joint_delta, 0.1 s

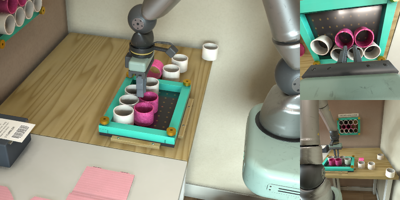R joints -8 18 -9 121 4 41 -4, 455 1 84, 0 0 -100, 0 100 0, 16. Torso joints 477. Camera 203 1015 747, 18 -81 -55, -97 -23 3

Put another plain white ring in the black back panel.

R547522472467516513417500
